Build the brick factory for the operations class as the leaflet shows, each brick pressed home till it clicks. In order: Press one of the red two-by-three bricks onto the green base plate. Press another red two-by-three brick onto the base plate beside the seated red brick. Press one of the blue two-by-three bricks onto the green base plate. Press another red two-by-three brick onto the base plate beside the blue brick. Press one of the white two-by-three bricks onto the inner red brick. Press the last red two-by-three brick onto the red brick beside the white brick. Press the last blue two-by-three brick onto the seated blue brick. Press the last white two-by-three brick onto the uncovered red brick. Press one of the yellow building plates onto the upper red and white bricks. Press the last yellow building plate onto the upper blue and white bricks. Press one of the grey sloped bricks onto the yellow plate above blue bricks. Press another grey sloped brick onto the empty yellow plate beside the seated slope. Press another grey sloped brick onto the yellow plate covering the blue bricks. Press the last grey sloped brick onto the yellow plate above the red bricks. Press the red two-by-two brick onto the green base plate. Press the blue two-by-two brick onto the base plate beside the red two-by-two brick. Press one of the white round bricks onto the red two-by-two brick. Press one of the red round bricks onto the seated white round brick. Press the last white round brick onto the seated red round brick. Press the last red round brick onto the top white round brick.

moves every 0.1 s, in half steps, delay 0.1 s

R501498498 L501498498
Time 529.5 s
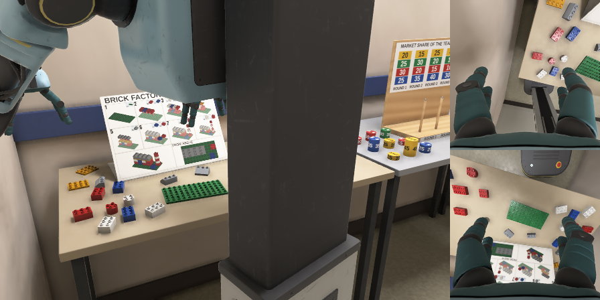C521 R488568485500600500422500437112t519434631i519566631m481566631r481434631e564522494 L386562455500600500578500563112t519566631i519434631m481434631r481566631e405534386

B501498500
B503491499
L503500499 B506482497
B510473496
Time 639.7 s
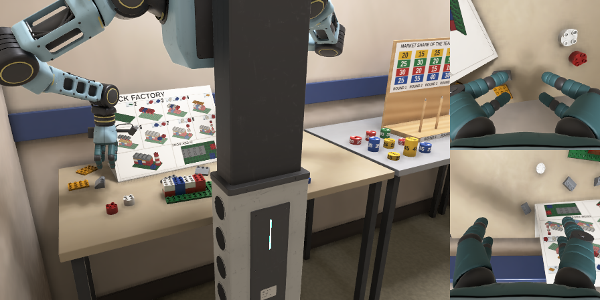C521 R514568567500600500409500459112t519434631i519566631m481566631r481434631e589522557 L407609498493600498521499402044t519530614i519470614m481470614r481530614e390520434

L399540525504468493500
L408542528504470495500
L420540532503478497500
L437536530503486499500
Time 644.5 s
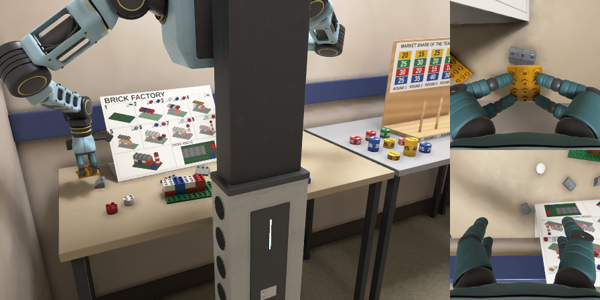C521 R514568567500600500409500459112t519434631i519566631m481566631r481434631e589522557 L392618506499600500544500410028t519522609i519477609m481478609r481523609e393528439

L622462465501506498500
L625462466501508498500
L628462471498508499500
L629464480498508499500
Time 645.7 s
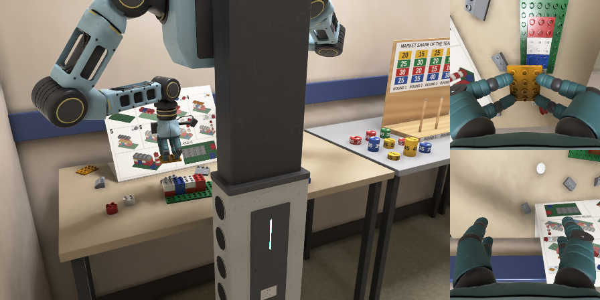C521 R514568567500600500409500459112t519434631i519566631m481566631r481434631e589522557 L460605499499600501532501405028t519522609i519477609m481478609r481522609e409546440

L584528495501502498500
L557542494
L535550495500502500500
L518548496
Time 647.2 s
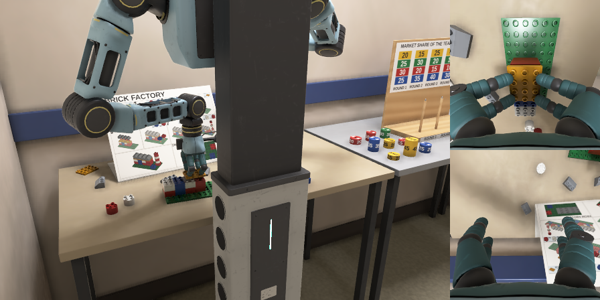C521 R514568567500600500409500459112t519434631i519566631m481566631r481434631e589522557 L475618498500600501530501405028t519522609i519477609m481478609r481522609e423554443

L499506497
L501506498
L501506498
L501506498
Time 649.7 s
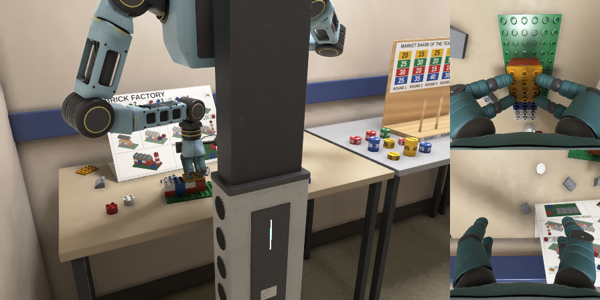C521 R514568567500600500409500459112t519434631i519566631m481566631r481434631e589522557 L475620498500600501529501404028t519521608i519477608m481478608r481522608e423554443

hold
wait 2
L498512499t500497499i500504499m500504499r500497499
L498500499t500500501i500500501m500500501r500500501
L498496499t500502500i500499501m500499501r500501501
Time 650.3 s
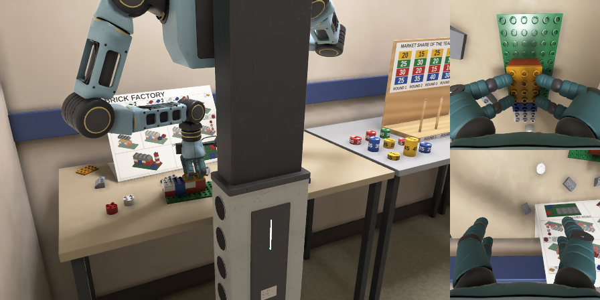C521 R514568567500600500409500459112t519434631i519566631m481566631r481434631e589522557 L475621498500600501529501404029t519521608i519476608m481477608r481522607e423554443

L499494497t500503501i500497502m500497502r500502502
L499492497t500507505i500493506m500493506r500507506
L501488498i500495505m500494505r500509507
L501480498r500505504
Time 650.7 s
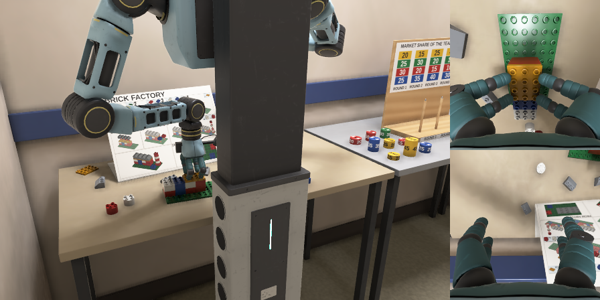C521 R514568567500600500409500459112t519434631i519566631m481566631r481434631e589522557 L475620498500600501529501404037t519526611i519473612m481473611r481526611e423554443

L499470497t500503502i500498502m500498502r500502502e492496506
L494454498
L486444497500498500500m500499501
L469446498500496500500
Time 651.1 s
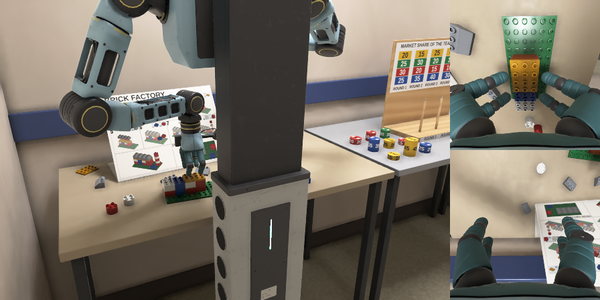C521 R514568567500600500409500459112t519434631i519566631m481566631r481434631e589522557 L474614498500600501529501404044t519530614i519470614m481470614r481530614e421553443

L449454495
L423468495500494500500
L405480495500492500500
L387494496499488502500
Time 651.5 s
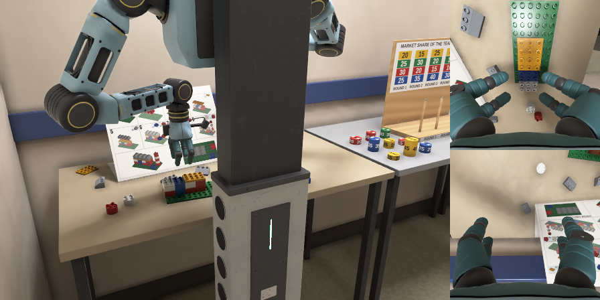C521 R514568567500600500409500459112t519434631i519566631m481566631r481434631e589522557 L464606498500600501532501405044t519530614i519470614m481470614r481530614e415549441

L379504497499486502500
L374512498500482500500
L376516498500478500500
L375518500500476500500
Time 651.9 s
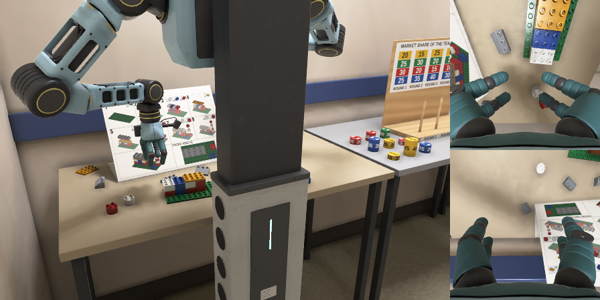C521 R514568567500600500409500459112t519434631i519566631m481566631r481434631e589522557 L443607497500600500541500409044t519530614i519470614m481470614r481530614e403538435

L375520502499472502500
L377522503499470502500
L377524507501466503500
L377524509502466501500
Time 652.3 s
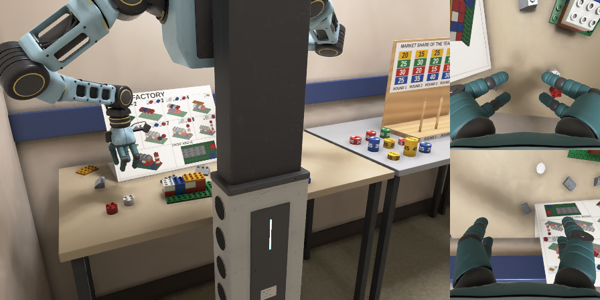C521 R514568567500600500409500459112t519434631i519566631m481566631r481434631e589522557 L421611498500600500556500417044t519530614i519470614m481470614r481530614e395528432

L377522514500466500500e482478509
L379518520500466500500
L380514529501468503500
L384510539501470503500
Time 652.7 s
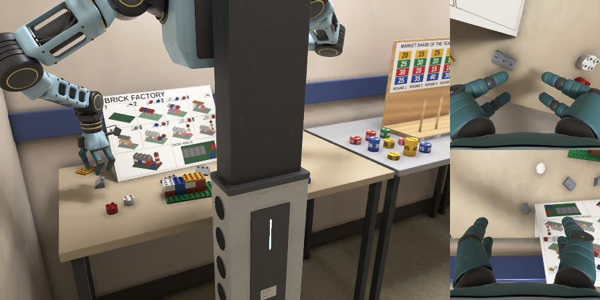C521 R514568567500600500409500459112t519434631i519566631m481566631r481434631e589522557 L398615501501600500573499431044t519530614i519470614m481470614r481530614e392523433

L390506550501474503500
L404502567499478502500
L421498579499480502500
L443498593499484502500
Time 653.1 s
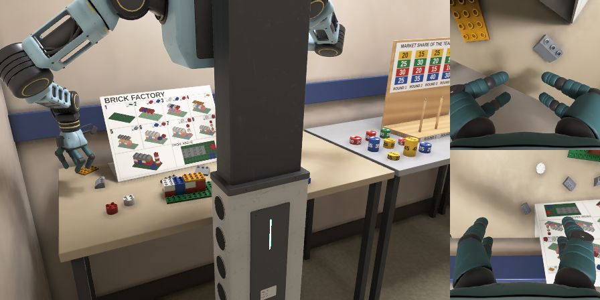C521 R514567567500600500409500459112t519434631i519566631m481566631r481434631e589522557 L379616510501600500583499444044t519530614i519470614m481470614r481530614e393529440

L464502600501488503500
L485514601501492503500
L498524594501494503500
L509530581499494502500
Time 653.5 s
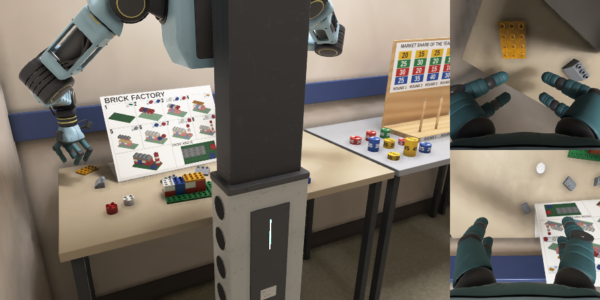C521 R514568567500600500409500459112t519434631i519566631m481566631r481434631e589522557 L372618528501600500587499451044t519530614i519470614m481470614r481530614e396536458

L512532565
L513530542
L511524525501500503500
L507514511
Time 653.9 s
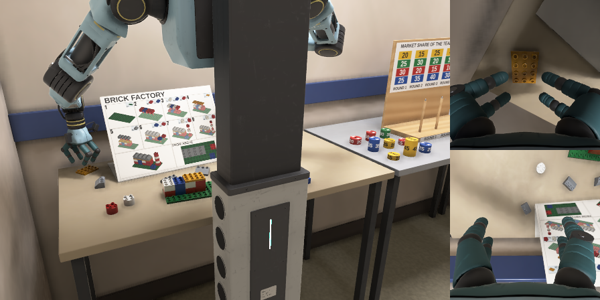C521 R514568567500600500409500459112t519434631i519566631m481566631r481434631e589522557 L373623539501600499588499453044t519530614i519470614m481470614r481530614e402539473

L505506504
hold
hold
hold
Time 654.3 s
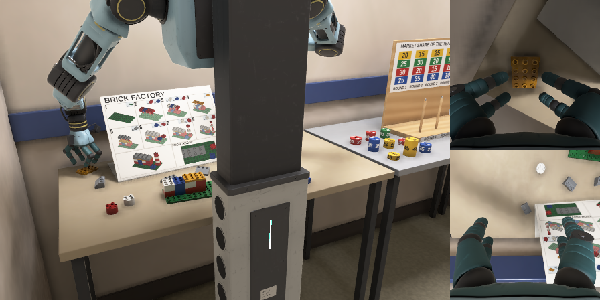C521 R514568567500600500409500459112t519434631i519566631m481566631r481434631e589522557 L374625540500600500588500453044t519530614i519470614m481470614r481530614e403539476

L504502506500504500500
L506504508500506500500
L506510508
L504514501
L502520501
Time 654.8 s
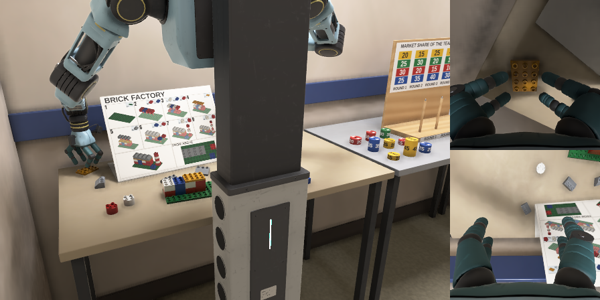C521 R514568567500600500409500459112t519434631i519566631m481566631r481434631e589522557 L374626541500600500587500451044t519530614i519470614m481470614r481530614e404539478

L501524498t500496497i500504497m500504497r500496497
L501522498
L501516496t500497497i500503497m500503497r500497497
L501510498t500498497i500502497m500502497r500498497
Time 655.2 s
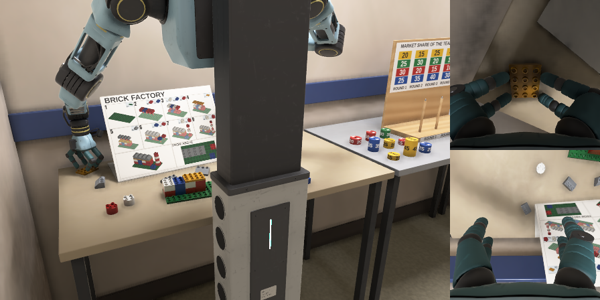C521 R514568567500600500409500459112t519434631i519566631m481566631r481434631e589522557 L374630541500600500587500451039t519527612i519472612m481472612r481527612e406539481

Lt500497498i500502498m500502498r500498498
L503504499t500496499i500503498m500503498r500497498
L503502499t500495500i500504499m500504499r500496499
L501502498t500495500i500504499m500504499r500496499
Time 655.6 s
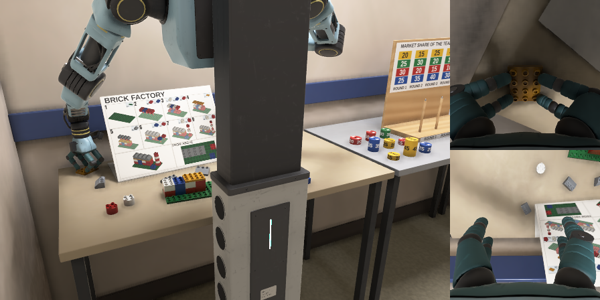C521 R514568567500600500409500459112t519434631i519566631m481566631r481434631e589522557 L374632541500600500587500450033t519524609i519475610m481475610r481525610e407539483

L501504498t500499500i500501500m500500499r500499500
Lt500499498i500503498m500502498r500497498
Lt500498498i500504498m500503498r500496498
L501500496
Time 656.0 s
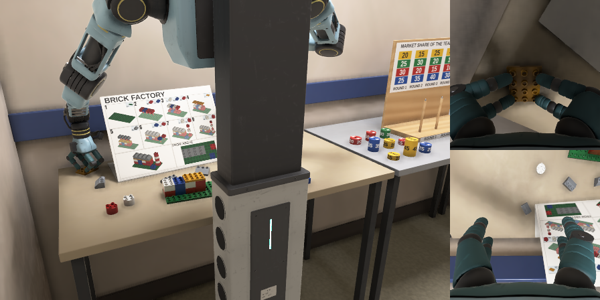C521 R514568567500600500409500459112t519434631i519566631m481566631r481434631e589522557 L374632541500600500587500450029t519522609i519476609m481477608r481522609e407539483

L501496496t500497499i500504498m500504499r500495498
L501488496t500496499i500505498m500505498
L501478496i500506498r500494498
L501470498t500497499i500505498r500496498
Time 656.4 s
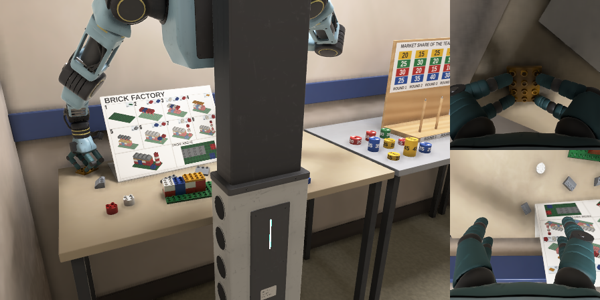C521 R514568567500600500409500459112t519434631i519566631m481566631r481434631e589522557 L374632541500600500587500450029t519521609i519476609m481477609r481522608e407539482

L501466498
L501468498
L501470496
L503480499
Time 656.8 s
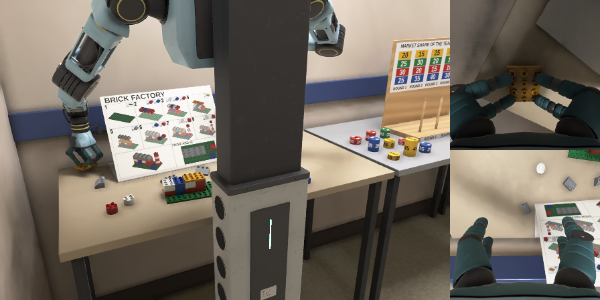C521 R514568567500600500409500459112t519434631i519566631m481566631r481434631e589522557 L374626541500600500587500450029t519521609i519476609m481477609r481522609e404539478

hold
L501496498
hold
hold
hold
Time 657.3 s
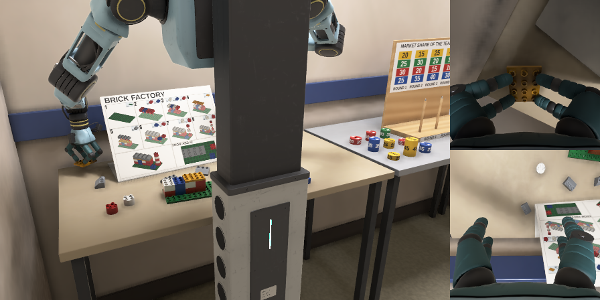C521 R514568567500600500409500459112t519434631i519566631m481566631r481434631e589522557 L374624541500600500587500450029t519521609i519476609m481477609r481522609e403539477

L498490489
L491480476500502500500
L483470456500504500500
L479462438502504501500
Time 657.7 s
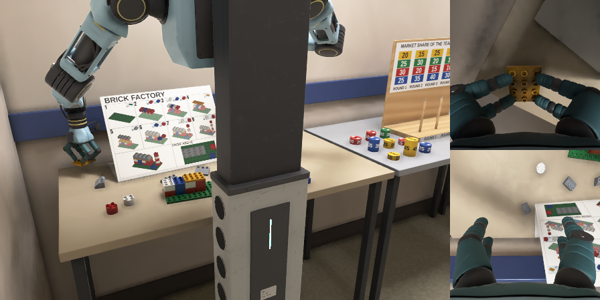C521 R514568567500600500409500459112t519434631i519566631m481566631r481434631e589522557 L373622539500600500587500450029t519521609i519476609m481477609r481522609e402539474

L479454419500506500500t500496498r500495498e459476408
L485450406500508500500i500506498m500506497
L502452406501512498500t500495497i500507497m500507496r500494497
L524458411501514498500
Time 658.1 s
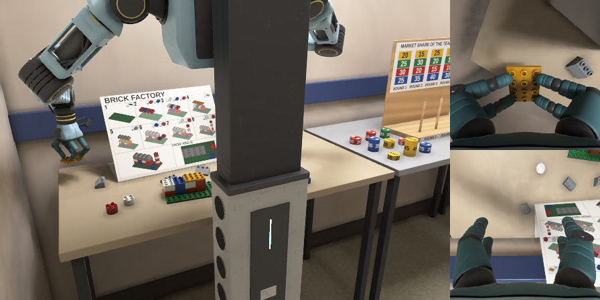C521 R514568567500600500409500459112t519434631i519566631m481566631r481434631e589522557 L370614525499600500584501446029t519521609i519476609m481477609r481522609e395535458

L556468422499518497500
L585478429499522497500
L609486440499528497500
L623490449499532497500
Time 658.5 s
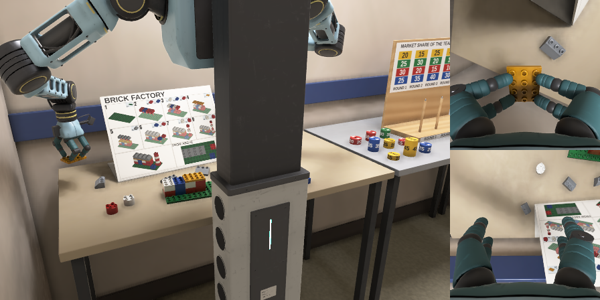C521 R514568567500600500409500459112t519434631i519566631m481566631r481434631e589522557 L382608510499600501576501435029t519521609i519476609m481477609r481522609e391525439

L629492457499536497500
L630494464499538497500
L632494466499538497500
L633494469499538497500
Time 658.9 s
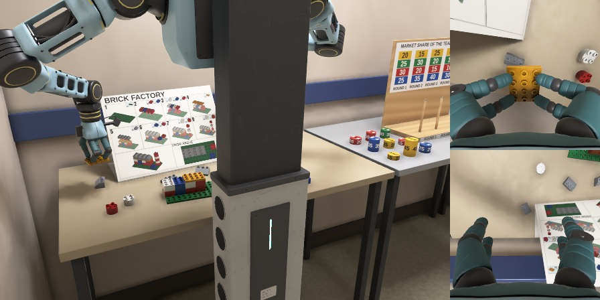C521 R514568567500600500409500459112t519434631i519566631m481566631r481434631e589522557 L402607504500600500562500421029t519521609i519476609m481477609r481522609e391522434

L634494471501536498500
L634494473501532498500
L634496473499528497500t500497498i500504498m500505497r500496498
L631498474498522499500
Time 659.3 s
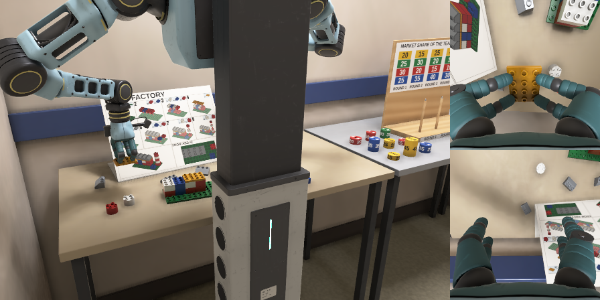C521 R514568567500600500409500459112t519434631i519566631m481566631r481434631e589522557 L426606499500600500543500410029t519521609i519476609m481477609r481522609e394526433

L627502475498518499500
L617508478500514500500
L602516479501510498500
L586524483501506498500
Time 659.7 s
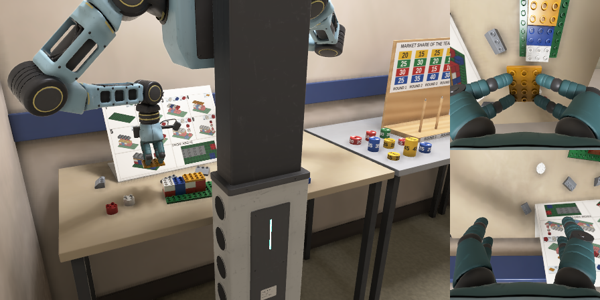C521 R514568567500600500409500459112t519434631i519566631m481566631r481434631e589522557 L448607495500600500533500406029t519521609i519476609m481477609r481522609e402537434

L561534487501504498500
L541542491500504500500
L521544494
L508538496t500496498i500505498m500506497r500495498
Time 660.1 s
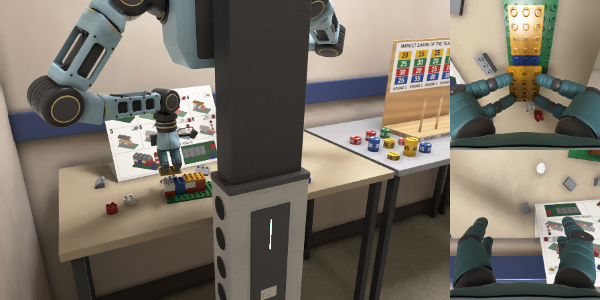C521 R514568567500600500409500459112t519434631i519566631m481566631r481434631e589522557 L459614493500600500530500405029t519521609i519476609m481477609r481522609e410544435

L501524498i500506498
Li500505498
Lt500497498i500504498m500505497r500496498
hold
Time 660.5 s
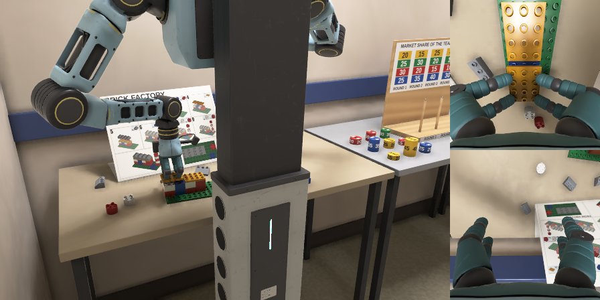C521 R514568567500600500409500459112t519434631i519566631m481566631r481434631e589522557 L459618493500600500530500405029t519521609i519476609m481477609r481522609e411546435

hold
L503500499
L506502500
L506504500
L506506500
L503506499
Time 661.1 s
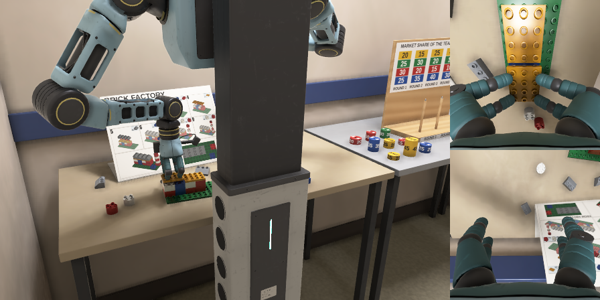C521 R514568567500600500409500459112t519434631i519566631m481566631r481434631e589522557 L460618493500600500530500405029t519521609i519476609m481477609r481522609e412546435

L503506499
L501506498
L501506498
hold
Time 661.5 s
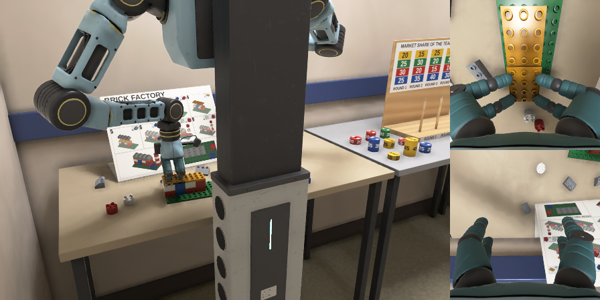C521 R514568567500600500409500459112t519434631i519566631m481566631r481434631e589522557 L460619493500600500530500405029t519521609i519476609m481477609r481522609e413547436

hold
Lt500496498i500505498m500506497
Lm500505497
Lm500506497
Li500506498m500507496r500495498
L501506498t500497499i500504499m500505497r500496499
L501512498t500496498i500505498m500506496r500495498
L501516498i500506498m500507496
L501522498r500494497
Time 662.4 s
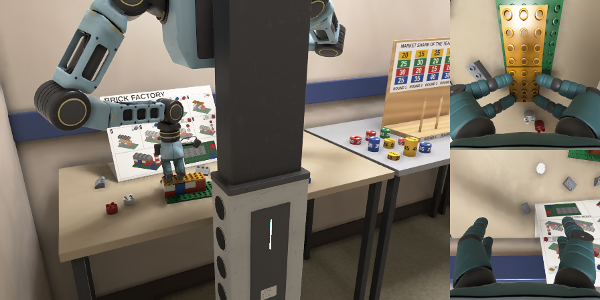C521 R514568567500600500409500459112t519434631i519566631m481566631r481434631e589522557 L460620493501600500530500405029t519521608i519476609m481477608r481522609e413547436

L501526498i500507497m500507498
L499530497
L499528497
hold
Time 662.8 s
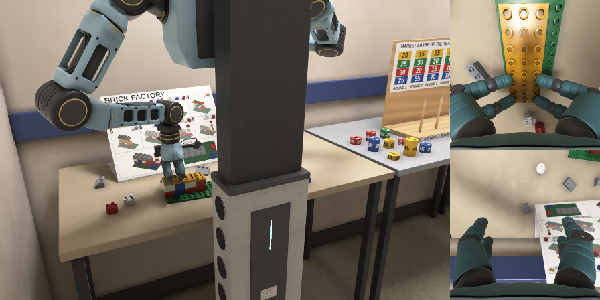C521 R514568567500600500409500459112t519434631i519566631m481566631r481434631e589522557 L460621493501600500530500405029t519522607i519477607m481477607r481522607e413547436

hold
L499512497t500496499i500505499m500505499r500495499e498502506
L499500497t500499500i500502500m500502500r500498500
L499496497t500501500i500499500m500499500r500501500
L501494498t500502501i500498501m500498501r500502501
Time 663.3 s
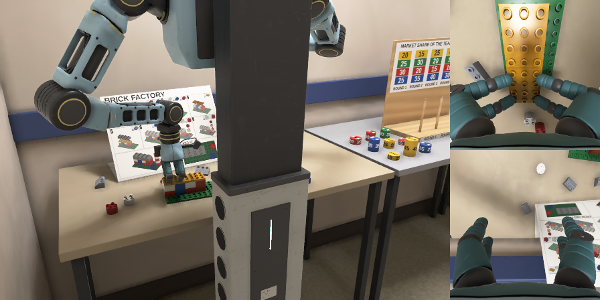C521 R514568567500600500409500459112t519434631i519566631m481566631r481434631e589523557 L460621493501600500530500405029t519522607i519477607m481477608r481522608e412547436

L501492498t500503502i500497502m500497502r500503502
L501490498t500506505i500494505m500495505r500506505
L501486498i500495505m500495505
L501484498
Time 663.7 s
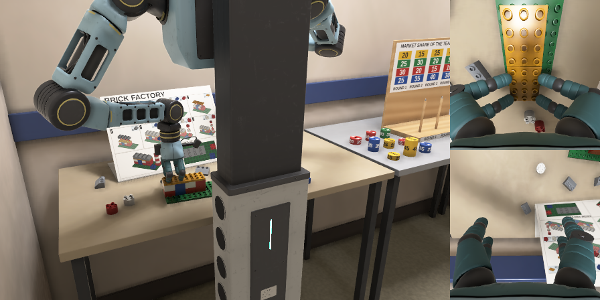C521 R514568567500600500409500459112t519434631i519566631m481566631r481434631e589523557 L460620493501600500530500405034t519525610i519475610m481475610r481525610e412547436

L501476498t500502502r500502502
L499468497i500499501
L499464497r500501501
L501464498
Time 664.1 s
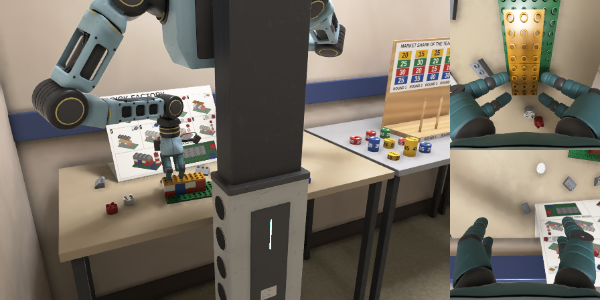C521 R514568567500600500409500459112t519434631i519566631m481566631r481434631e589522557 L460616493501600500530500405042t519529614i519471613m481471613r481529613e411546436

L503470499
L501476498
hold
hold
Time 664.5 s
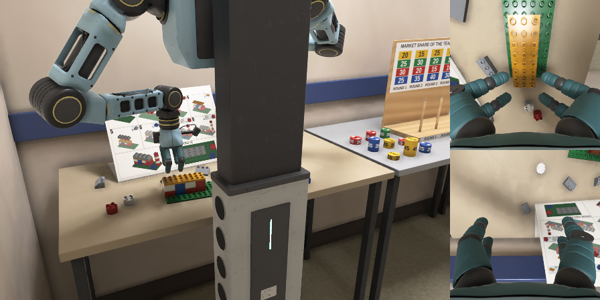C521 R514568567500600500409500459112t519434631i519566631m481566631r481434631e589522557 L460610493501600500530500405043t519529614i519471613m481471613r481529614e410545436

hold
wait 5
Lt500502502i500498502m500498502r500502502
Lt500510510i500490510m500490510r500510510
Lt500523515i500477516m500477516r500523516
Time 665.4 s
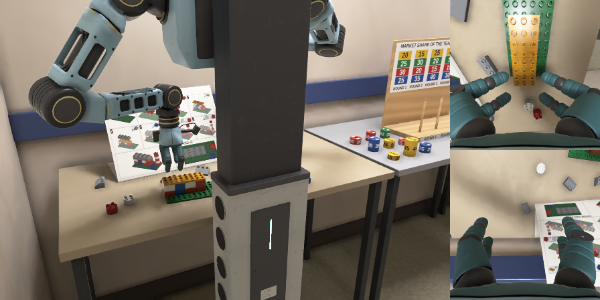C521 R514568567500600500409500459112t519434631i519566631m481566631r481434631e589522557 L460609493500600500530500405045t519531615i519469615m481470614r481531615e410545436

Lt500530514i500469515m500469515r500531515
Lt500524507i500473508m500473508r500527508
L501500498r500516502
Lt500505500
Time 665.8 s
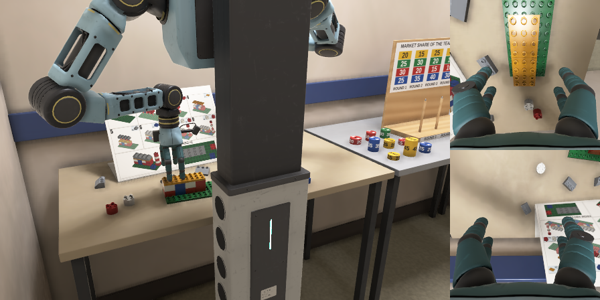C521 R514568567500600500409500459112t519434631i519566631m481566631r481434631e589522557 L460609493500600500530500405109t519563631i519438631m481438631r481562631e410545436

hold
hold
L487498500t500488500i500513500m500513500r500487500
L470494502
L446490505t500489500i500512500m500512500r500489500
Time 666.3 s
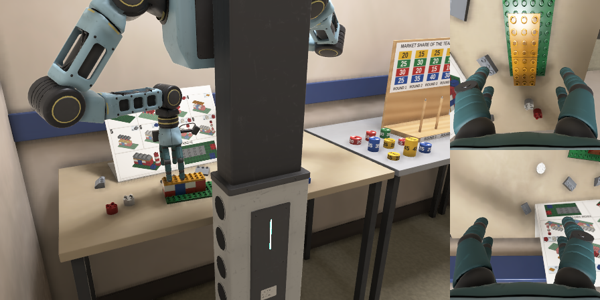C521 R514568567500600500409500459112t519434631i519566631m481566631r481434631e589522557 L458609493500600500530500405097t519556632i519443631m481443631r481557632e409544435

L429488505t500489500i500511500m500512500r500489500
L406488509499500502500t500489500i500512500m500512500r500489500
L389488509499502504500t500489500i500511500m500512500r500489500
L376492511498502506500t500490500i500511500m500510500r500489500
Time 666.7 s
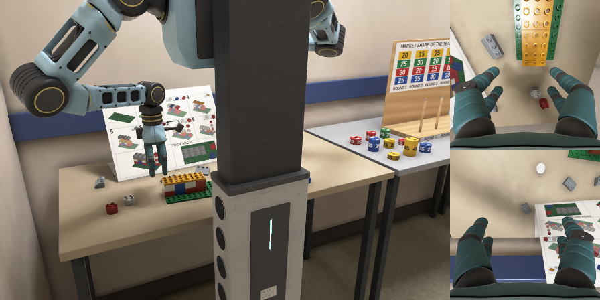C521 R514568567500600500409500459112t519434631i519566631m481566631r481434631e589522557 L445607494500600499530499405075t519545631i519454631m481455631r481546631e403538434

L372496512499502508500t500497500i500504500m500505500r500496500
L370502515499502508500t500497500i500503500m500504500r500497500
L370508515499502508500t500498500i500503500m500504500r500497500
L371514520499502508500t500494499i500509499m500509499r500491499
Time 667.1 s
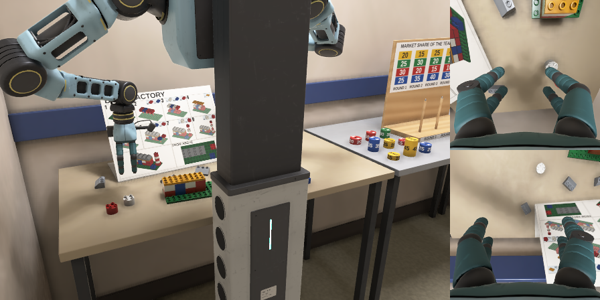C521 R514568567500600500409500459112t519434631i519566631m481566631r481434631e589522557 L422607497496600498528500404062t519539631i519461631m481462631r481540631e394526433

L376520524499502508500t500499500i500503500m500503500r500498500
L390530531i500499500m500498500
L408536536t500502500i500497500r500502500
L433540541499500504500i500498500
